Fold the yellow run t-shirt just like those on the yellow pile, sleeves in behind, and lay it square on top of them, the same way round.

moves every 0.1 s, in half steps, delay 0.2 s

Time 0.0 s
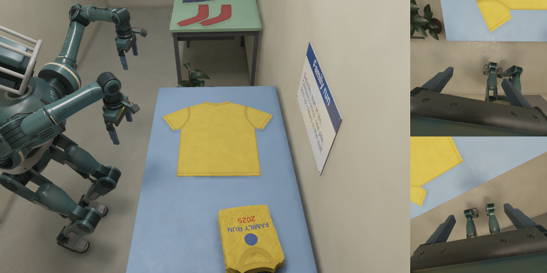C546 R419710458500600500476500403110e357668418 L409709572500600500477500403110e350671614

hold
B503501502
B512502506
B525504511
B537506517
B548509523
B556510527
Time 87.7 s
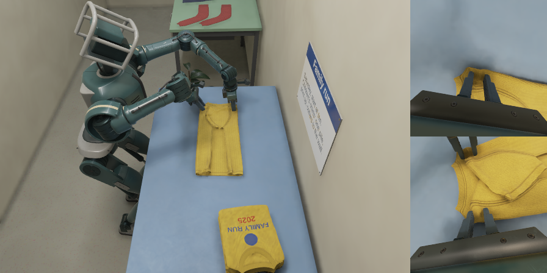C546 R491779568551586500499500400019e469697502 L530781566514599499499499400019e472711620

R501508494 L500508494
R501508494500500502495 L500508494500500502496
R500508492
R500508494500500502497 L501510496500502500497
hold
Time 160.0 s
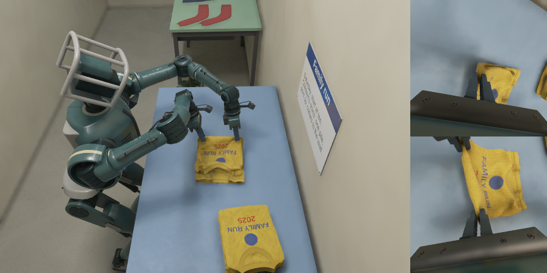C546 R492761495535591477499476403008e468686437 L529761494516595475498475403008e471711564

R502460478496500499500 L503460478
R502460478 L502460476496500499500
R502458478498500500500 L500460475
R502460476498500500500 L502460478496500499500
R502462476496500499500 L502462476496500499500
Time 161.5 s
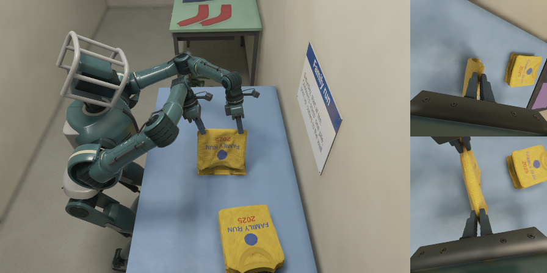C546 R493733478537589472499470405008e462671420 L530734477518593468498467405007e473699551

R501490494 L501490494498500500500
hold
R500500500
hold
hold
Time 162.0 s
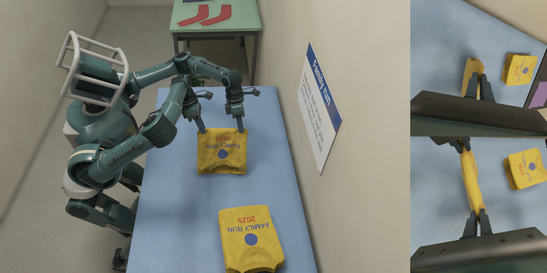C546 R493731476537588471499469405008e461670419 L530732476518593467498466406007e473698550

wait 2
R500494500 L500496500
R500482500e500482502 L500482500e500480498
R500464500e500464502 L500464500e500462498
R500452500e500454502 L500450500e500452498
R500446500e498454500 L500448500e501452496
R500452500e498456500 L500452500e500456498
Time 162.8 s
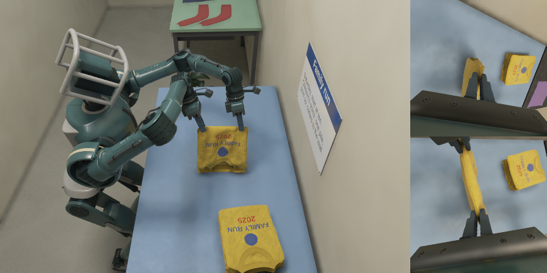C546 R493726476537588471498469405008e461664419 L530727476518593467498466406007e473691550

R500458500e500458500 L500458500e500458498
R500460500e500458502 L500460500e500458500
R500458500e500458502 L500458500e500458500
R498460500e500460500 L500460500e500460500
R500460500e502460500 L500460500e500462500
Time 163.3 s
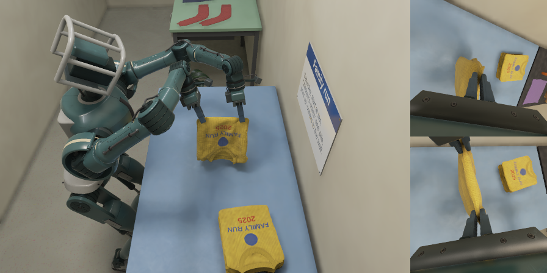C546 R493714476537588471499469405008e461653419 L530715476518593467498467406007e473680550

R500466500e504460501 L500466500e502462500
R500480500e503470503 L500480500e501472502
hold
hold
hold
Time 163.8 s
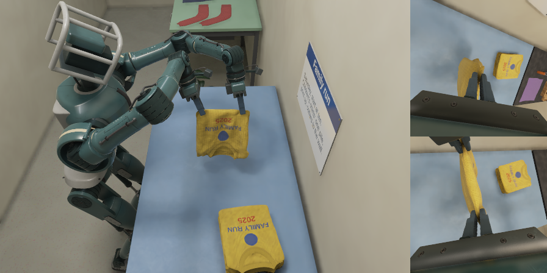C546 R493706476537588471498469405008e461645419 L530707476518593467498466406007e473673550

hold
hold
hold
hold
hold
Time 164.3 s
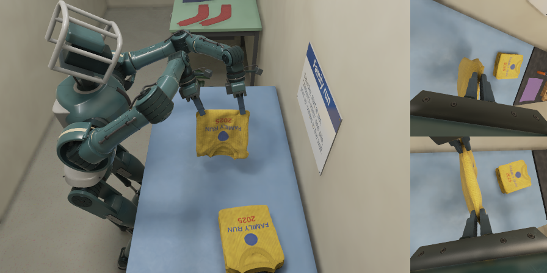C546 R493706476537588471499469405008e461645419 L530707476518593467498466406007e473673550

hold
hold
hold
hold
hold
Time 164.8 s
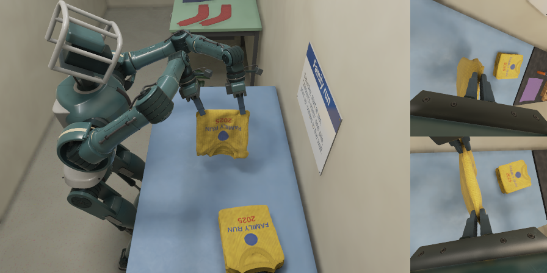C546 R493706476537588471499469405008e461645419 L530707476518593467498466406007e473673550

hold
R503498495 L503498495498498500500
R507498487498498500500 L507498489
R511498480499496498500 L510498484497496497500
R512498478 L513498481497496497500
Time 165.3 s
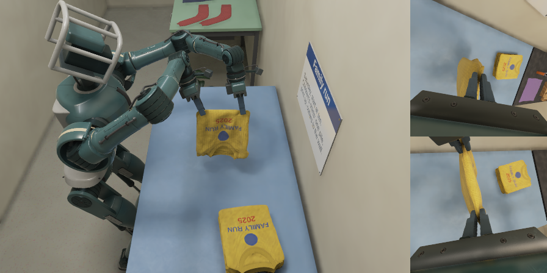C546 R494706476537588471499469405008e461645419 L531707475519592466499466406007e473673550

R515496475501496496500 L516496477495496497500
R518496471499496496500 L517496475495494497500
R521496466499496496500 L520496472493494494500
R521496464499496496500 L522496471493494494500
R522496462499494496500 L522496469493492494500
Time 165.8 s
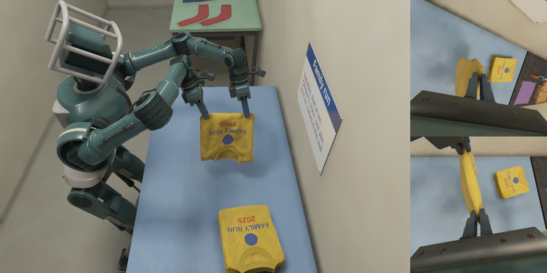C546 R498705468541587472501469405008e461645411 L535706469523590463502462408007e474673545

R522496462499494496500 L523496467493492494500
R524496461499494496500 L523496465491492494500
R525496459500494494500 L525496465491492494500
R525494457501494494500 L526496463491492494500
R525494457501494494500 L526496463493492494500
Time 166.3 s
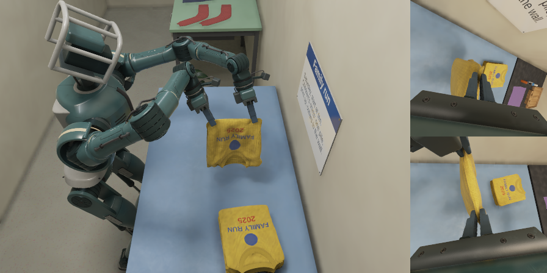C546 R504705458546585474505468405008e459647401 L541705460530586459506456411007e475674537

R525494457499496496500 L526496463493492494500
R525496459499494496500 L526496463491494494500
R524496461499494496500 L525496467491494494500
R522496460500494494500e484502465 L523496467493492494500
R522496462500496494500 L523494467493492494500
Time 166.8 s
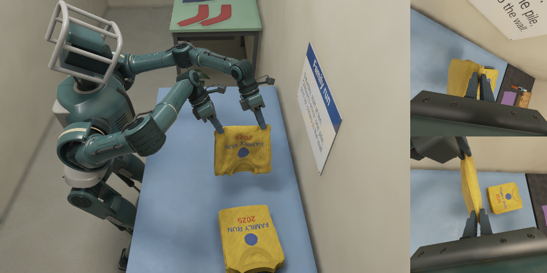C546 R511703447551583477508468406008e457649390 L548704451537582456509449414007e476675527

R521494464499496496500 L522494469493492494500
R521496466499494496500 L521496472493494494500
R519496468 L519498474493494494500
R515498473499496496500 L516498477495494495500
R514496477 L513498481495496497500
